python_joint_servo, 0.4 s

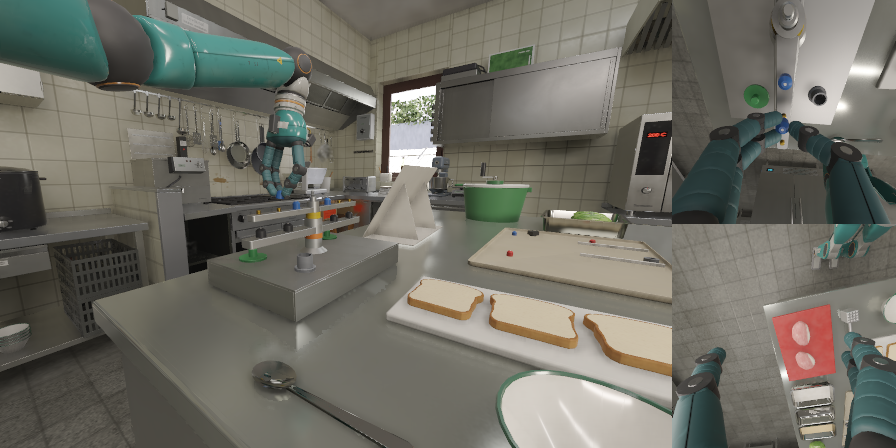R joints -3 147 14 63 -36 106 85, 384 -456 444, 0 0 -100, 0 100 0, 126, tips 0 -75 146, 12 74 147, -12 74 147. L joints 86 78 -59 57 -88 111 -81, 482 527 203, -17 -1 -99, 16 -99 -2, 6, tips 0 13 146, 12 -10 146, -12 -10 146. Torso joints 471. Base. Head 45 10. Camera 173 66 229, 70 70 -17, 71 -71 0
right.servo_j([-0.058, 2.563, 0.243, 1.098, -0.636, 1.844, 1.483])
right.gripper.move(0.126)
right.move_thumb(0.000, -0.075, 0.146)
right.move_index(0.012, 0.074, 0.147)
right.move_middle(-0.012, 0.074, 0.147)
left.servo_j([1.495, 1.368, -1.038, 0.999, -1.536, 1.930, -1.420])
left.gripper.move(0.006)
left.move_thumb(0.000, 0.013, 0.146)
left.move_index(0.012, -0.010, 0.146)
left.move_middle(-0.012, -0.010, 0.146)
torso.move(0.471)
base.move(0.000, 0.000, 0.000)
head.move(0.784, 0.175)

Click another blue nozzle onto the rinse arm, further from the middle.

right.servo_j([-0.055, 2.564, 0.243, 1.096, -0.636, 1.846, 1.483])
left.servo_j([1.515, 1.345, -1.131, 0.955, -1.493, 1.908, -1.439])
left.gripper.move(0.000)
left.move_thumb(0.000, 0.008, 0.144)
left.move_index(0.012, -0.005, 0.144)
left.move_middle(-0.012, -0.005, 0.145)
